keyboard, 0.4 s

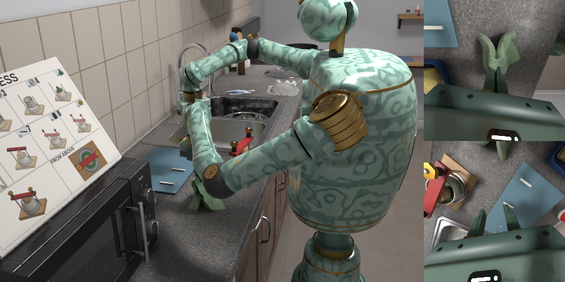R -79 540 1359, 0 100 0, -90 0 -45, 38. L -63 624 1173, 0 100 -1, 86 0 -51, 2. Base. Camera 726, -1 39 92, 100 4 0

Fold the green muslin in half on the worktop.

L> a18 f17 w14 x2
